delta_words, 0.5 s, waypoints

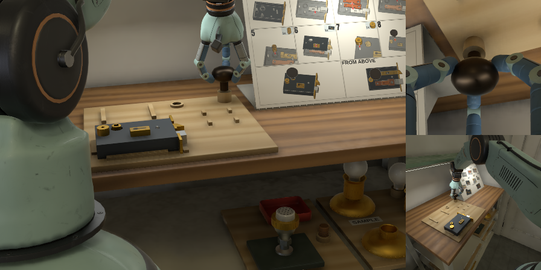R 38 348 1210, 4 97 25, -78 -12 61, 45, tips 0 -28 146, 27 16 146, -27 16 146. Base. Camera 424, -1 38 93, 100 3 0

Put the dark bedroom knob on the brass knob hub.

R left 21 up 58 near 22 tipaway 0 close 15t500516494i479488490m523487490 B500500500
